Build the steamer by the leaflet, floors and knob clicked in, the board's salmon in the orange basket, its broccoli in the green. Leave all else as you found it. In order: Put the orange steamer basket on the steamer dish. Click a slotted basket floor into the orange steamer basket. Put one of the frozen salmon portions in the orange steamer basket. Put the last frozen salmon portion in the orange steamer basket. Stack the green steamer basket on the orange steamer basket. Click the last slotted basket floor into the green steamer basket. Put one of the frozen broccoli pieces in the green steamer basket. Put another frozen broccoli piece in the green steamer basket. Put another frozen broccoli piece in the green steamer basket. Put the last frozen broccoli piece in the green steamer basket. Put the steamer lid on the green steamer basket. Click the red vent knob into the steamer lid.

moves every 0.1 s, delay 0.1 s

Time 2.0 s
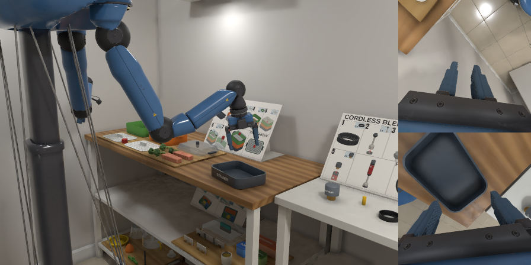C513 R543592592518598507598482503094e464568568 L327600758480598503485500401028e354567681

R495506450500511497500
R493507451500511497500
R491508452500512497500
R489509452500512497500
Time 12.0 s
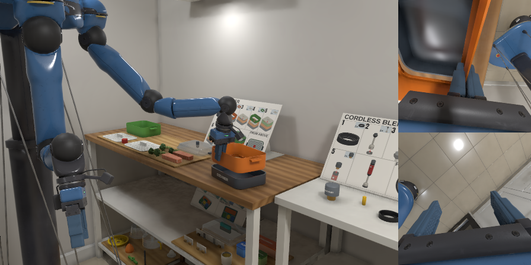C513 R427611445518594470522467408094e379576529 L519607601489598518414500449007e449548615

L500500500
L501506499500500499500
L501513499501500498500
L501512499
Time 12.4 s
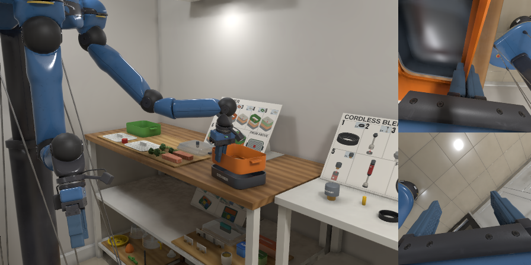C513 R427611445518594470522467408094e379576529 L519609601490598518414500449007e449548615

L500509500
L500507500
L500507500
hold
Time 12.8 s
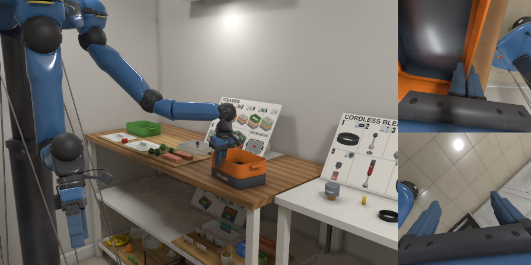C513 R427611445518594470522467408094e379576529 L519613601490598519414501449007e449548615

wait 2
L500500500500500500540
L500500500500500500540
L500500501500500499540
L500500501500500499540
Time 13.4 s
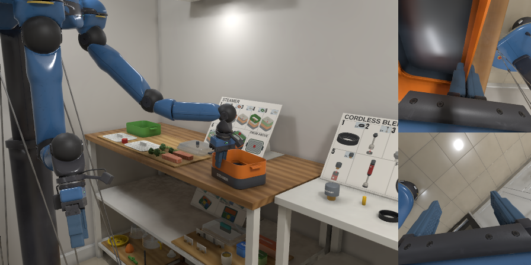C513 R427611445518594470522467408094e379576529 L519614600491598519414501449007e449548615

L499500500500500500540
L500499500500500500540
L500499500500500500532
hold
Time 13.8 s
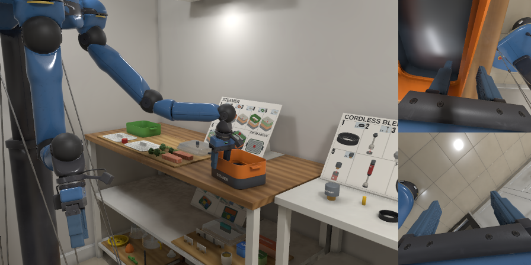C513 R427611445518594470522467408094e379576529 L519614601491598518414502449047e449548615

hold
hold
L500491500
L500474500
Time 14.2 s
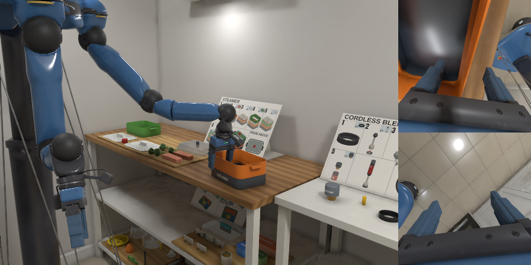C513 R427611445518594470522467408094e379576529 L519614601491598518414502449075e449548615

L500459500499501497500
L499451501498501494500
L493458510497504492500
L485475523497508490500
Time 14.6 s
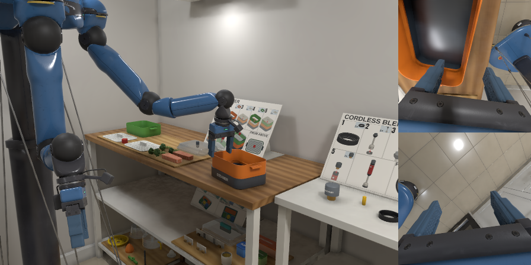C513 R427611445518594471522467408094e379576529 L519595601498599516413507451075e444553617

L476491534498511490500
L471501541500513492500
L469507543502514492500
L469509543503514492500
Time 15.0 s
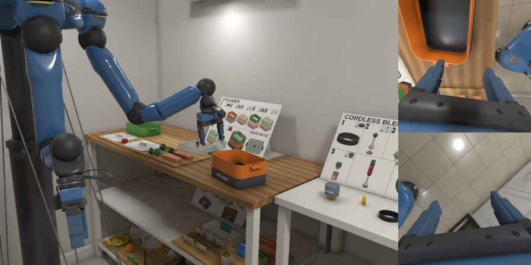C513 R427611445518594471522467408094e379577529 L510591614513598513408517464075e431564625

L469509543504513493500
L469509543505513493500
L469509543506513495500
L468508543507512499500
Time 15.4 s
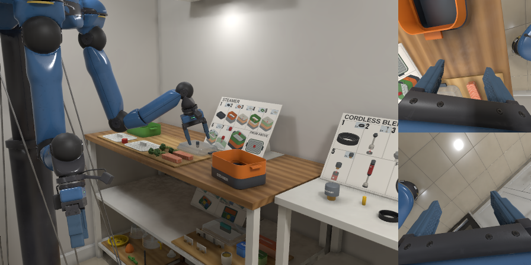C513 R427611445518594471522467408094e379576529 L497595633528595513406530485075e409574633

L467508543507511503500
L467509543507511505500
L466509543507512506500
L466509543507512506500
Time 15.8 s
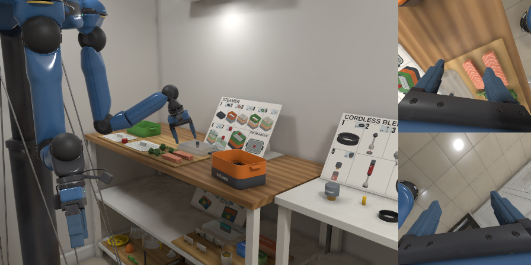C513 R427611445518594470522467408094e379576529 L482599652529594517404528505075e392576636

L466509543506511507500
L466509543506511507500
L466509543505512507500
L467509543504512507500
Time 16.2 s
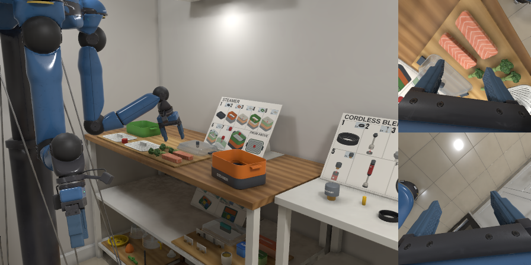C513 R427611445518594471522467408094e379576529 L467603671523595521405518525075e383576635

L467509543504512506500
L467509543503512506500
L466509543503512506500
L467508543503512505500
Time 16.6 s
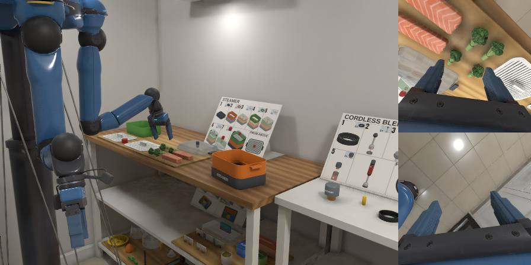C513 R427611445518594471522467408094e379576529 L452606690519596521410508544075e380576631

L467509543503512504500
L467509543503512503500
L468508543502512503500
L468508543500513504500
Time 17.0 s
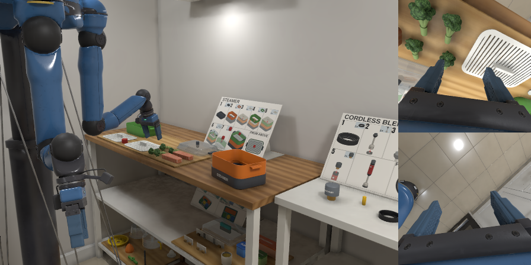C513 R427611445518594471522467408094e379576529 L437610708518596522420501560075e384576632

L470508540498512504500
L474507533496510503500
L482505522496507503500
L492502510
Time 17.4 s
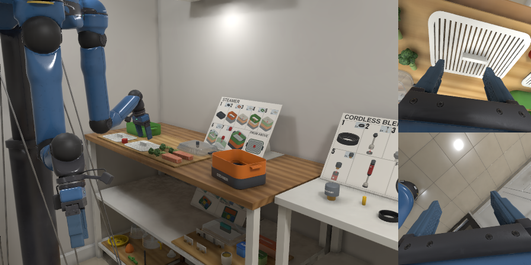C513 R427611445518594471522467408094e379576529 L424614725517597515432500574075e389576642

hold
hold
hold
hold
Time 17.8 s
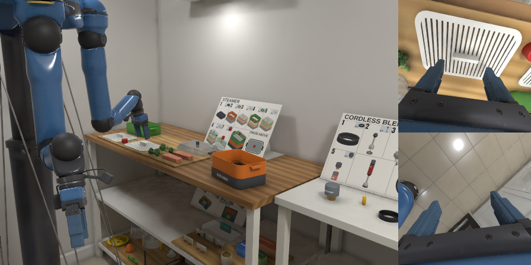C513 R427611445518594470522467408094e379576529 L422614727516598513434500575075e389576645

L499511501
L499521500
L499523499
L499519499
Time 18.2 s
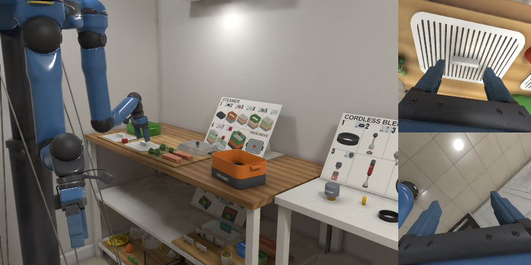C513 R427611445518594470522467408094e379576529 L421619727516598513434500575075e389576644

L500510500
L500503500
hold
hold
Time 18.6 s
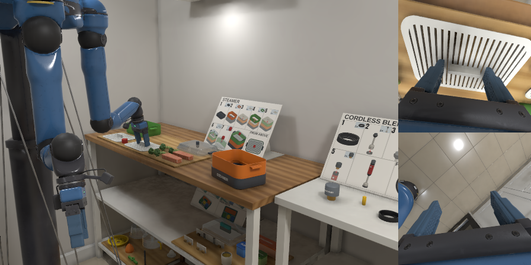C513 R427611445518594470522467408094e379576529 L421624727516598514434500575075e389576643

L500499500500500500460
L500499500500500500460
L500500500500500500460
hold
L500499500500500500460
L500499500500500500460
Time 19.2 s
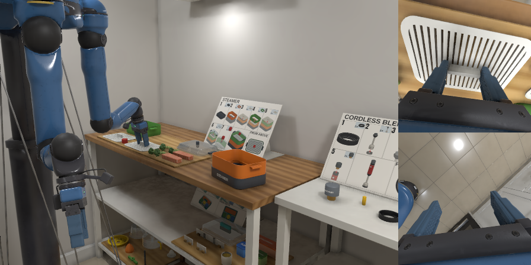C513 R427611445518594470522467408094e379576529 L421624727516598513434500575056e389576643

L500497500500500500490
L501483499500500500490
L503467497500500500490
L512461488
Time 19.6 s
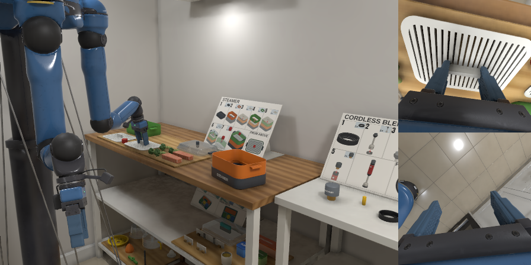C513 R427611445518594470522467408094e379577529 L422621727516598513434500575055e389576643

L522463477500501500500
L529473469500502500500
L534484463
L537491461499502500500
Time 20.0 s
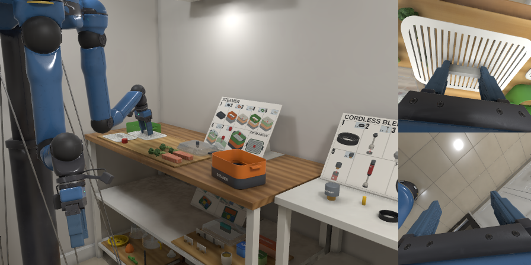C513 R427611445518594470521467408094e379576529 L430606718516598514435499576055e389576642

L538495461
L538497460499502500500
L537497460500502499500
L537497460500502499500
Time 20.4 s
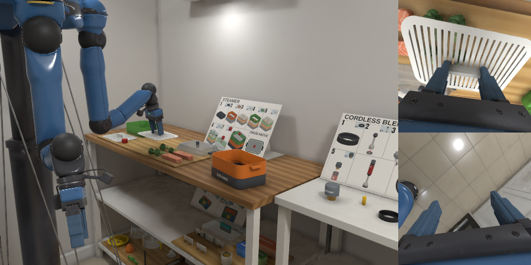C513 R427611445518594470522467408094e379576529 L447603701515598513437499578055e388576638

L538497460499502499500
L538497460499502500500
L538497460499502500500
L538497461499502499500
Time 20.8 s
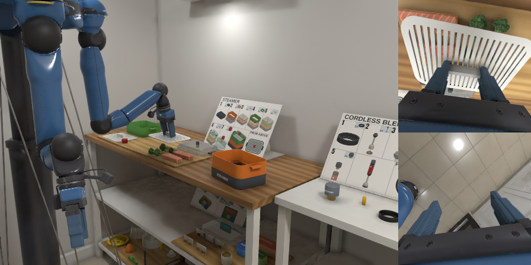C513 R427611445518594470522467408094e379576529 L463601684516598513439499579055e391576639

L538497461499502499500
L538497460499502500500
L538497460499502500500
L538497460500502500500
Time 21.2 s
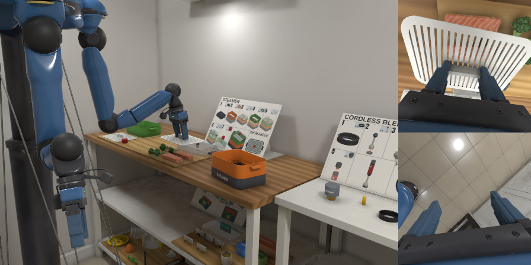C513 R427611445518594470522467408094e379576529 L480600666516598513441499581055e400575640

L538497460500502500500
L538496460499502499500
L538496460499502499500
L538496460500502500500
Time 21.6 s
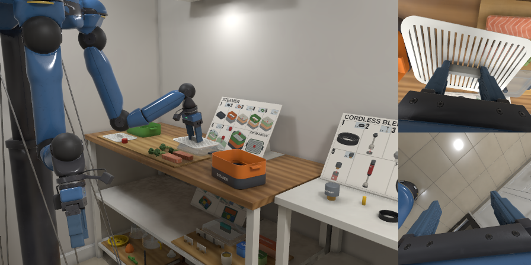C513 R427611445518594470522467408094e379576529 L496599649517598512443499582055e413572638

L537496460500502500500
L537496461499502499500
L538496461499502499500
L538496461500502500500
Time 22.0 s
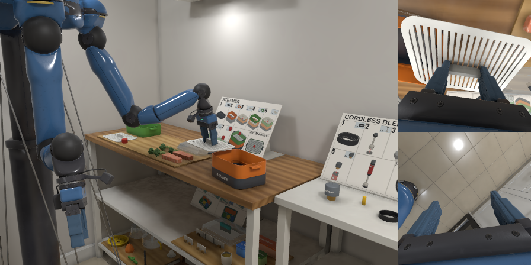C513 R427611445518594470522467408094e379576529 L513597632517598512445499584055e428566632

L538497460500502500500
L537498460499502499500
L536500462499502499500
L530506469
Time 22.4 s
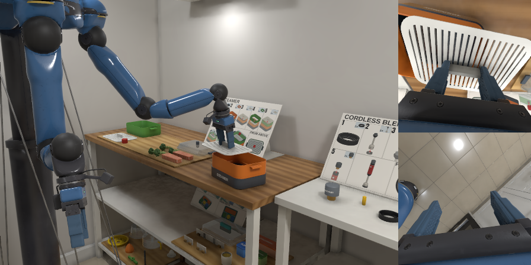C513 R427611445518594470522467408094e379576529 L530596614517598511448499585055e443556624

L521512478500501499500
L510509489
L503502497
hold
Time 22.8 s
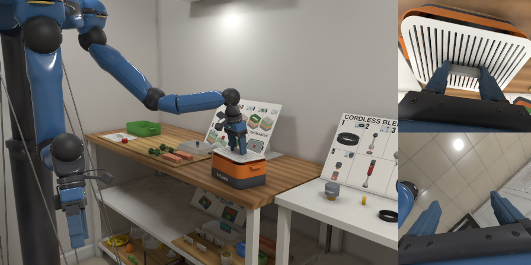C513 R427611444517594470522467408094e379576529 L539600604518598511449499586055e452546618

L499500501
hold
L499502499499501500500
L499504498
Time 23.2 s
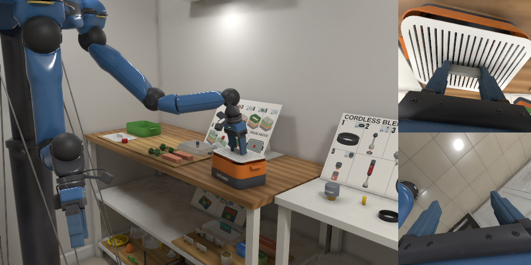C513 R427611445518594470522467408094e379576529 L539600604518598511449500586055e452547619

L499506499
L499508500
L499509500
L500509500
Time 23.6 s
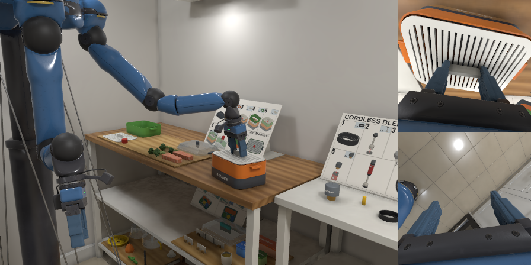C513 R427611445518594470522467408094e379576529 L539603604518598510450501586055e451547619

L500505500
hold
hold
hold
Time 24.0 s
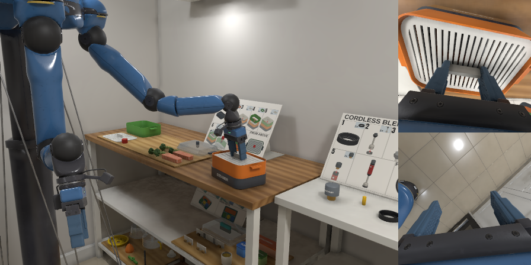C513 R427611445518594470522467408094e379576529 L539605604518598510450501586055e451547619

L499508501
L500517500
L500520500
L500518500
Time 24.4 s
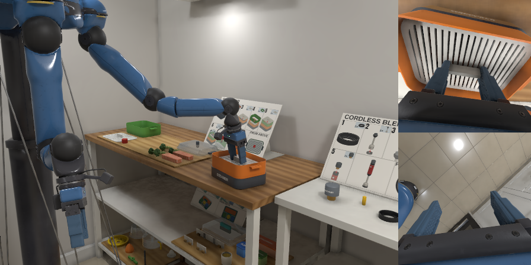C513 R427611445518594470522467408094e379576529 L539610604518598510450500586055e451547619

L500516500
L500513500
L499514500
L499518501
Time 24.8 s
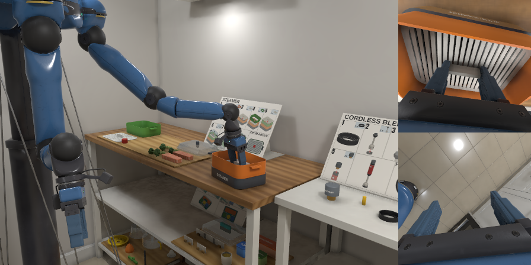C513 R426611445518594470521467408094e379576529 L539615604518598510450501586055e453545618

L499518501
L499516501
L499509501
L499502501
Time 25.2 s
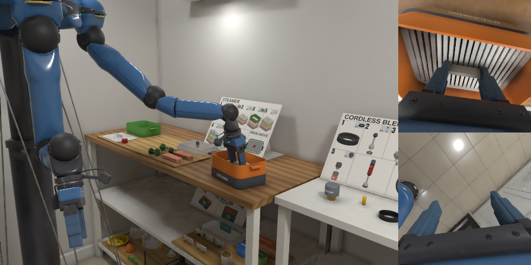C513 R426611445518594471521467408094e379576529 L539615604519598511450501586055e453545618

L499500500
hold
hold
hold
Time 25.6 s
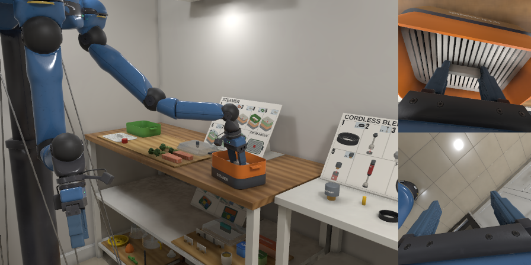C513 R427611445518594470522467408094e379577529 L539615604519598510450501586055e452547618

hold
L500500500499500501516
hold
hold
L500500501500500500500
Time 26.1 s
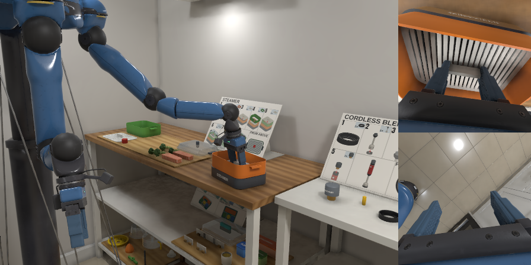C513 R427611445518594470522467408094e379576529 L539615604518598510450501586061e452546618

hold
L500488500
L500471500
L500458500500501499500
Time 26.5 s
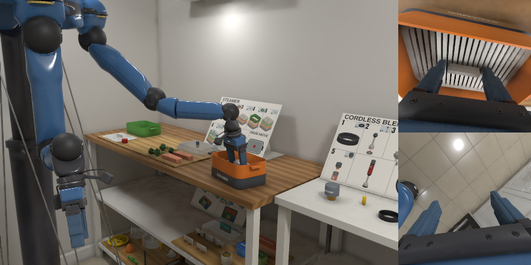C513 R427611445518594470522467408094e379577529 L539613604518598510450500586071e452547619

L499451502499501498500
L493460510499505497500
L484477521499512496500
L477494528500516495500
